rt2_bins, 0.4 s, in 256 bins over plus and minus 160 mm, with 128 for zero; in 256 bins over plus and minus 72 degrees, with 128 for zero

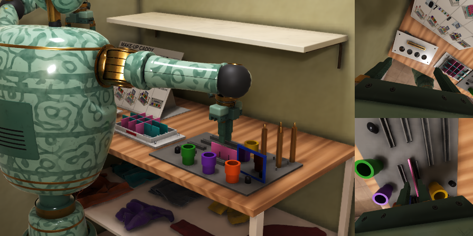R 362 -430 85, 0 1 -100, 94 -33 0, 20. L 575 312 320, 0 0 -100, 0 -100 0, 110. Base. Camera -1055 -1008 685, 83 45 -33, 47 -88 -1

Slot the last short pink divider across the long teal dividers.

0 128 128 104 127 128 128 208 128 128 128 128 128 128 0 128 128 128
